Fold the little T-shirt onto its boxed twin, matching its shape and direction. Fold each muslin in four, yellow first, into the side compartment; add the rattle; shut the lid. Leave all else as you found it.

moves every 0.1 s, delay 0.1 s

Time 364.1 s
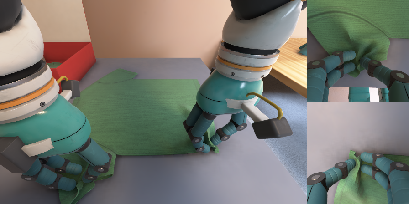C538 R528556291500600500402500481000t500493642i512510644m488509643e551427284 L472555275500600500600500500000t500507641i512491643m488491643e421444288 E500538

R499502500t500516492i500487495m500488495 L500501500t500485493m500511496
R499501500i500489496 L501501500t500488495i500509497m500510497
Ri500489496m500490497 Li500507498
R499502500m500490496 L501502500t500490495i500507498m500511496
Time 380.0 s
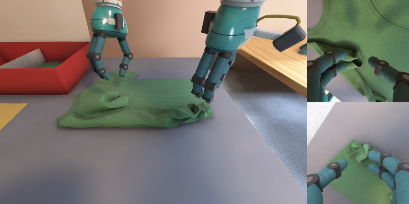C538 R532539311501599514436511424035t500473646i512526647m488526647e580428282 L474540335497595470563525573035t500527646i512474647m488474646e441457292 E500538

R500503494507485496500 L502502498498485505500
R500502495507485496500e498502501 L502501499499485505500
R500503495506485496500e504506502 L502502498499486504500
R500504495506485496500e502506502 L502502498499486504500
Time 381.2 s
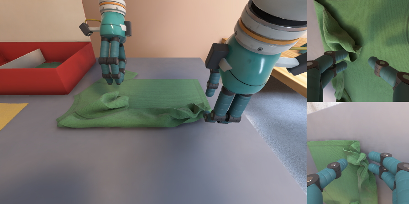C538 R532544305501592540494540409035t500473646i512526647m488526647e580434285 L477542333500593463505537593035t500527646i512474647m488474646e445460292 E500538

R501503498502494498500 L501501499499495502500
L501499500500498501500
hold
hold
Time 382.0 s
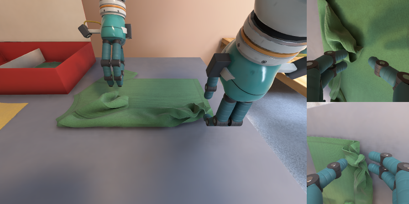C538 R530544305500591542500542409035t500473646i512526647m488526647e578435286 L475543331500593463500537593035t500527646i512474647m488474646e443459292 E500538

R499507503 L498510496
R500508503 L499510495
R500508503 L499509496
R499508503 L499509496
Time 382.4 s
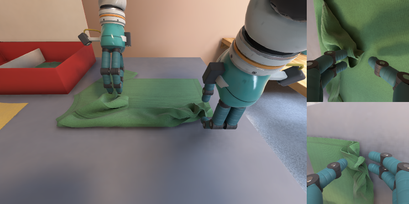C538 R530547306500591542500542409035t500473646i512526647m488526647e578438287 L474546329500593463500537593035t500527646i512474647m488474646e442460292 E500538

R499507502500500501500 L499508496
R499506501 L499506497
R500503501 L499503499
hold
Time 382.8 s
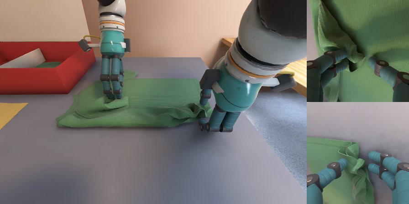C538 R530550307500591542500542409035t500473646i512526647m488526647e578440287 L474549328500593463500537593035t500527646i512474647m488474646e441461292 E500538

hold
Rt500503499i500498499m500498499 Lt500497499i500502500m500502500
Rt500507498i500495499m500495499 Lt500491498i500506499m500506499
Rt500503500i500498500m500498500 Lt500485495i500511497m500511497
Rt500506498i500495499m500495499 Lt500486496i500511497m500511497
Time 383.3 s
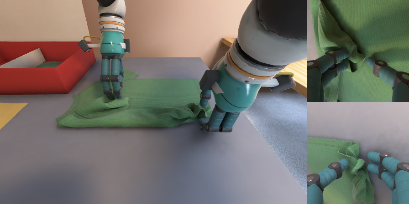C538 R530550307500591542500542409028t500478645i512523646m488523646e578440287 L474549328500593463500537593022t500519644i512479646m488479646e441461292 E500538

Rt500499501i500500501m500501501 Lt500486495i500512497m500512497
Rt500506499i500495499m500496499 Lt500493499i500507499m500507499
Rt500499501i500499501m500500501 Lt500499501i500503501m500502501
Rt500504499i500496499m500496499 Lt500503503i500499502
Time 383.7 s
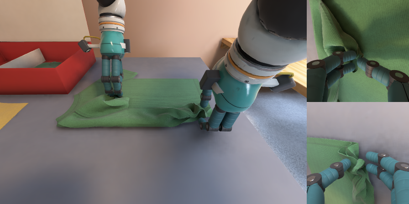C538 R530550307500591542500542409023t500481645i512520646m488521646e578440287 L474549328500593463500537593002t500508641i512489644m488488644e441461292 E500538

Rt500500501i500498501m500498501 Lt500504502m500498501
Rt500504499i500497499m500497499 Lt500506502i500496501m500497501
Rt500510497i500493498m500493498 Lt500508503i500494502m500495502
Rt500499500i500500501m500499500 Lt500508503m500495502
Rt500496502i500502501m500501501 Li500496501
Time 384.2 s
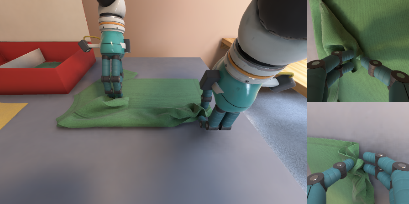C538 R530550307500591542500542409011t500487643i512515645m488515645e578440287 L474549328500593463500537593015t500516645i512484646m488484646e441461292 E500538

hold
Rt500500501i500499499m500500501 Lt500497499i500502499m500501499
Rt500509497i500493498m500494498 Lt500493498i500506499m500505499
Rt500503499i500498500m500499500 Lt500489496i500509498m500508498
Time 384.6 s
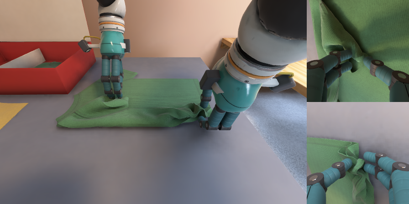C538 R530550307500591542500542409015t500484645i512516646m488516646e578440287 L474549328500593463500537593015t500516645i512484646m488484646e441461292 E500538

Rt500507497i500495499m500494498 Lt500489495i500509497m500508497
Rt500497501i500502501m500502501 Lt500486494i500512496m500512496
Rt500506499i500496499m500495499
Rt500513495i500490496m500490496 Lt500494499i500506499m500505499
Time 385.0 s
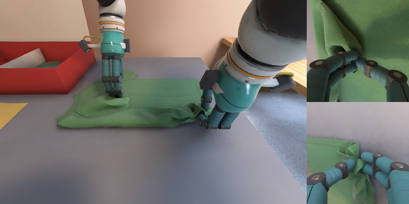C538 R530550307500591542500542409009t500487644i512514646m488514646e578440287 L474549328500593463500537593000t500504640i512492644m488495643e441461292 E500538

Rt500519491i500485494m500485494 Lt500497500i500504499m500501501
Rt500516492i500486495m500487495 Lt500494498i500507497m500503499
Rm500489496 Li500507497m500504499
Ri500489496 Lt500488494i500512495m500509496
Rt500513493i500489495m500489495 Lt500487493i500514494m500510496
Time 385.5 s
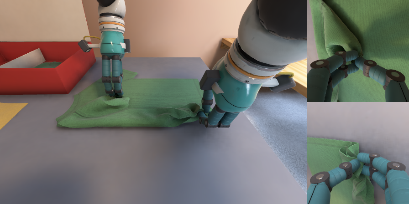C538 R530550307500591542500542409000t500496642i512507644m488507644e578440287 L474549328500593463500537593000t500503642i512492645m488497643e441461292 E500538

Rt500514493m500489495 Lt500486493i500515494
Ri500489495 Lm500509496
Ri500488495 Li500515493
Rm500488495 Lt500486492i500516493m500510495
Rt500514492
hold
Rt500515492
Lt500485492
Rm500487495
R500499499i500487494
R501498498499500500500m500487494 L499500501i500516492m500510495
R502497496497500500500m500487494 L498500502
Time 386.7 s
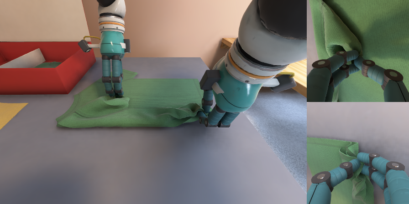C538 R530549306500591542500542409000t500496642i512507645m488507645e578440287 L474549328500593463500537593000t500502642i512493646m488497643e441461292 E500538

R503497495496500500500e499492497 L497500503i500517492
R503497495497500500500 L497500503m500511495
R502496494496500500500 L497500503
R503497492495500500500 L497501503
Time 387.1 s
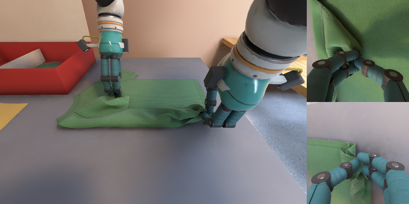C538 R533550304500593537500537407000t500496642i512507645m488506645e580439286 L474551330500593463500537593000t500503642i512493646m488498644e443464292 E500538

R503496492495500500500e506496497 L496500504t500485491
R503497492495500499500e508499497 L496500504
R503497492495500499500e509500497 L496500504499500500500
R504498491495500500500 L496499504
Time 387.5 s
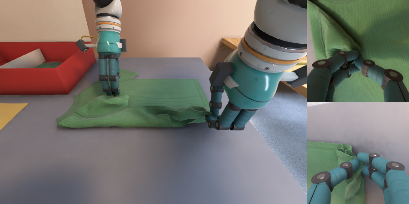C538 R534548300500596529500529404000t500496642i512507644m488506645e584437285 L472551332500593462500538593000t500503642i512493646m488498644e444466292 E500538

R504500490495500500500t500516491i500487494 L496501503
R503499491495500500500 L496499504
R503499491495500500500 L496499504
R503500491495500500500 L496500504
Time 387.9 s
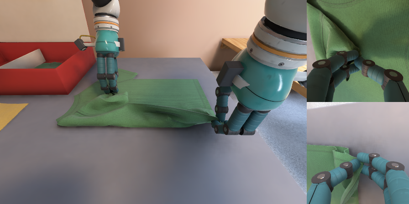C538 R535548296500597523500523403000t500496642i512507645m488507645e586437284 L471551333500593462500538593000t500503642i512493646m488498644e444468292 E500538

R503500491496500500500 L496500503
R502500492496500500500 L496500503
R502500492496500500500 L497500503
R502500493496500500500 L498501503
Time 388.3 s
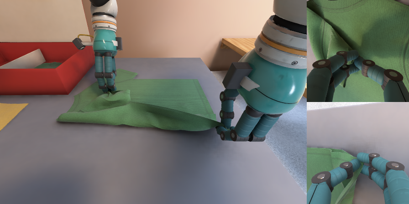C538 R536548292500599516500516401000t500496642i512507645m488506645e587436283 L469551335500593462500538593000t500502642i512493646m488498644e445469292 E500538

R502500494497500500500 L498500502
R501500496498500500500 L498500501
Re497497500
hold
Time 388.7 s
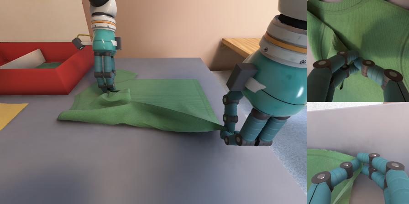C538 R537548291500599514500514401000t500496642i512507644m488506645e587435283 L469551335500592462500538592000t500502642i512494646m488498644e445470292 E500538

hold
hold
R501499501499500500500 L500495499501500500500
R501498502 L500491498502500500500
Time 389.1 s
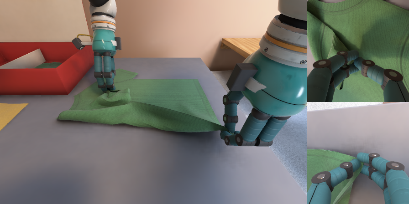C538 R537548291500599513500513401000t500496642i512507644m488506645e586435283 L469550335500593463500537593000t500502642i512494646m488498644e444469292 E500538

R500496503498500500500 L499487497502500500500
R500496502497500500500 L499487495502500500500
R500496503497500500500 L500485494503500500500e488472500
R500496503497500500500 L500484493503500500500e489471498
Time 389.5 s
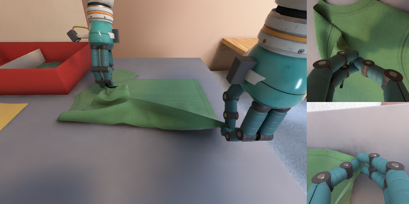C538 R537547292500600509500509400000t500496642i512507644m488506645e587433282 L469544333500594467500533594000t500502642i512494646m488498644e439458292 E500538

R500496504497500500500 L500484492503500500500
R500495504497500500500 L500483492503500500500
R500496504496500500500 L499484490503500500500
R501496505496500500500 L499485489504500500500
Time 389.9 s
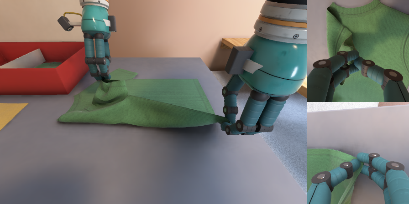C538 R537545294500600504500504400000t500496642i512507644m488506645e587432282 L468537329500596471500529596000t500502642i512494646m488498644e434447291 E500538

R501496506496500500500 L500485488504500500500
R500496505496500500500 L500486487504500500500
R500496505496500500500 L500487486504500500500
R500497505496500500500i500487494 L500488485504500500500
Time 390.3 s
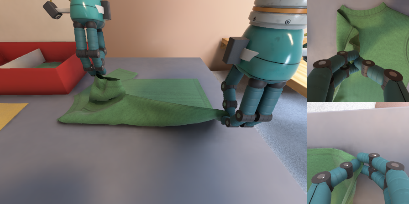C538 R537543296500600499500499400000t500496642i512507644m488506645e588433282 L468532324500597477500523597000t500502642i512494646m488498644e429437287 E500538

R500498506496500500500 L500489484504500500500
R500497506496500500500e498500501 L500490483504500499500
R500497505497500500500e498501501 L500491483504500500500
R499497505497500500500e500503501 L500491483504500500500
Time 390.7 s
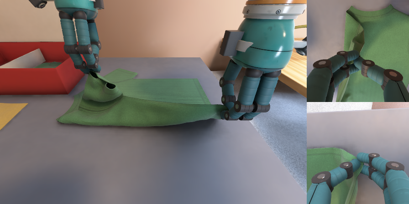C538 R537542298500600494500494400000t500496642i512506644m488506645e588433282 L468527317500599483500517599000t500502642i512494646m488498644e425428283 E500538

R500498505496500500500e501504501 L500492483503500500500
R500499505497500500500 L500494483503500500500e492489492
R500499505497500500500 L500496484503500500500e490493493
R500499504 L501496485e491494494
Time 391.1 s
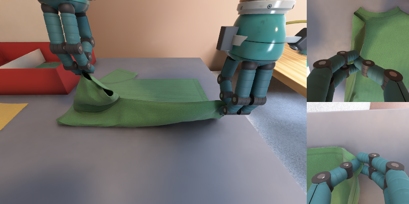C538 R537541300500599489500489401000t500496642i512506644m488506645e588435282 L468525309500599489500511599000t500502642i512494646m488498644e421423279 E500538

R499499504498500500500 L501496487502500500500
R500500503498500500500 L500498489502500500500
L500498494
hold
